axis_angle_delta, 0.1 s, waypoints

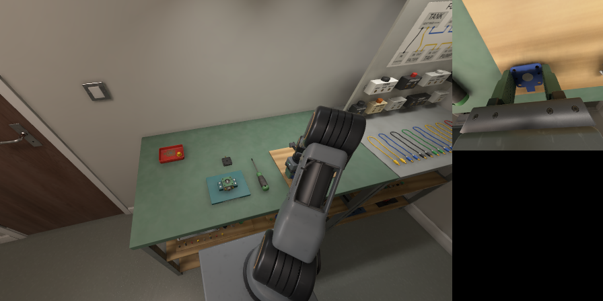R 405 -298 28, 0 0 -100, -1 -100 0, 48. Base. Head -15 47. Camera 17 146 715, 66 -18 -73, -26 -97 0

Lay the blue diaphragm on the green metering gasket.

position: 0.3 1.0 6.0; rotation: 0.11 -0.24 -0.96 0.9; gripper: 4.0
base: 0.0 0.0 0.0
head: 0.5 -0.2
